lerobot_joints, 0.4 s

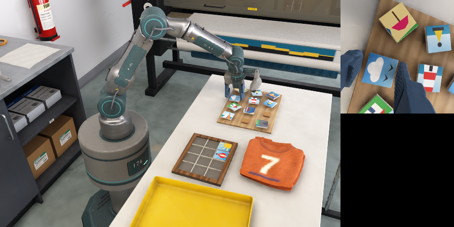R joints -42 26 97 19 45 104, 439 451 35, 2 32 -95, 96 27 11, 55. Torso joints 17. Base. Camera 1067 -803 915, -53 62 -58, 78 63 -4
{"j1.pos": -42.5, "j2.pos": 25.5, "j3.pos": 97.4, "j4.pos": 18.6, "j5.pos": 45.0, "j6.pos": 103.8, "grip.pos": 61, "t1.pos": 17.3, "forward.pos": 0.0, "left.pos": 0.0, "turn_left.pos": 0.0}

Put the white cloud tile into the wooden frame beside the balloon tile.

{"j1.pos": -42.4, "j2.pos": 25.6, "j3.pos": 97.8, "j4.pos": 19.4, "j5.pos": 44.5, "j6.pos": 103.1, "grip.pos": 48, "t1.pos": 17.3, "forward.pos": 0.0, "left.pos": -0.1, "turn_left.pos": 0.0}
